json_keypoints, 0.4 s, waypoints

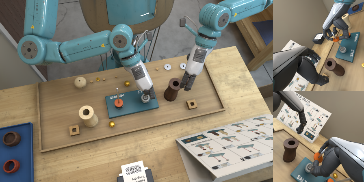R 447 -14 146, 0 25 -97, 100 9 2, 17, tips 17 25 106, 18 68 108, 6 45 63. L 445 127 175, 0 0 -100, -87 49 0, 63, tips 15 -8 124, 23 -86 126, 6 -86 125. Base. Camera 735 -155 819, -39 13 -91, 24 97 4
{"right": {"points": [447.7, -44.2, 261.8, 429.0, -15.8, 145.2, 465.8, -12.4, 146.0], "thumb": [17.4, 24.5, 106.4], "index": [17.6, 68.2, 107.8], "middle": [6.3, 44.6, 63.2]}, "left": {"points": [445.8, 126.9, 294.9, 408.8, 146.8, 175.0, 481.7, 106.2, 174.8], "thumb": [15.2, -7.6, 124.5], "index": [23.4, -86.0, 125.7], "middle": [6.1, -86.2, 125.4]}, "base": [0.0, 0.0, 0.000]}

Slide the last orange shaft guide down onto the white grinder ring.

{"right": {"points": [448.7, -58.2, 201.9, 436.7, -14.4, 90.3, 458.5, -12.5, 90.9], "thumb": [17.1, 27.5, 105.0], "index": [18.4, 63.0, 105.6]}, "left": {"points": [445.9, 126.9, 295.0, 408.6, 147.0, 175.1, 481.8, 106.2, 174.8], "thumb": [15.1, -6.9, 124.5], "index": [23.5, -85.8, 125.7], "middle": [6.2, -86.3, 125.4]}, "base": [-0.1, -0.1, 0.000]}
